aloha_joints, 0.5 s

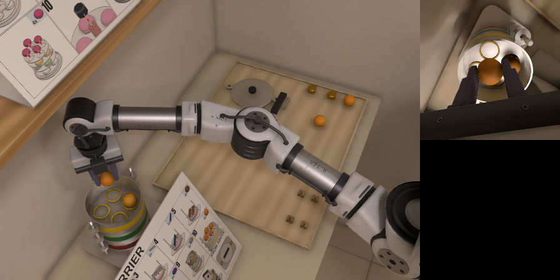R joints 13 101 -91 46 -82 97 74, 908 121 1057, 0 0 -100, -65 -76 0, 34. Torso joints 686. Base. Camera 329 494 1954, 36 -52 -78, -85 -52 -5
[0.233, 1.757, -1.583, 0.811, -1.424, 1.693, 1.292, 0.31, 0.686, 0.000, 0.000, 0.000]

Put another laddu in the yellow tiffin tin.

[0.244, 1.736, -1.591, 0.832, -1.434, 1.667, 1.298, 0.27, 0.686, 0.000, 0.000, 0.000]
